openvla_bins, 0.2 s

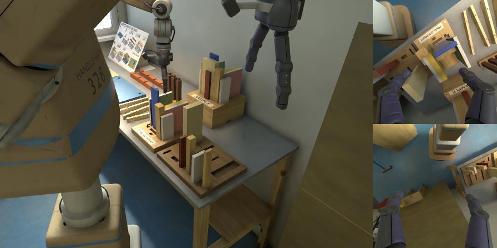R 136 -77 493, -1 84 54, -15 -54 83, 126, tips 0 -74 146, 0 74 147. L -94 -173 1207, -2 84 55, -12 -55 83, 101, tips 0 59 146, 0 -58 147. Base. Camera 779, 1 -84 -55

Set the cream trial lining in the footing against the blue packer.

128 128 128 128 128 128 255 128 128 128 128 128 128 147 136 121 127 165 152 206 128 128 128 128 128 128 128 128 128
